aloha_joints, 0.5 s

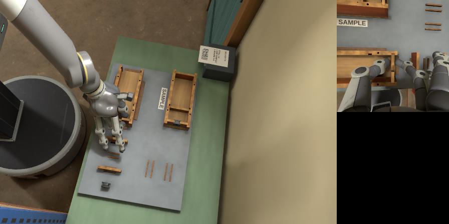R joints 6 26 -15 122 29 12 48, 590 -180 61, 38 -13 -92, -17 -98 7, 13, tips 0 -20 175, 30 108 170, 0 17 177, -30 107 170. Torso joints 726. Base. Camera 672 -510 969, 8 37 -93, 100 2 9
[0.096, 0.459, -0.259, 2.124, 0.512, 0.216, 0.835, 0.09, 0.000, -0.020, 0.175, 0.030, 0.108, 0.170, 0.000, 0.017, 0.177, -0.030, 0.107, 0.170, 0.726, 0.000, 0.000, 0.000]

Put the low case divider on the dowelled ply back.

[0.009, 0.352, -0.415, 2.092, 0.369, 0.397, 0.847, 0.11, 0.000, -0.021, 0.175, 0.030, 0.124, 0.158, 0.000, 0.019, 0.178, -0.030, 0.124, 0.157, 0.726, 0.000, 0.000, 0.000]
